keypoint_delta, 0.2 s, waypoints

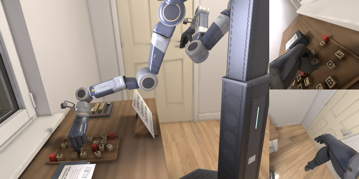R 327 216 1304, 0 100 0, -46 0 89, 96, tips 15 -12 123, 21 106 124, 4 106 125, -13 107 122, -28 104 102. L -306 520 732, 0 100 0, 21 0 98, 7, tips 15 -30 124, 15 -62 125, 7 -43 73, -10 -40 66, -21 -39 59. Base. Camera 550, -4 34 94, 99 10 0

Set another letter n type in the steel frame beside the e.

R500500500500500500500500500 L500500500498500493501500507t501485495i502514495m500500497r500500497l501500497 B500500500
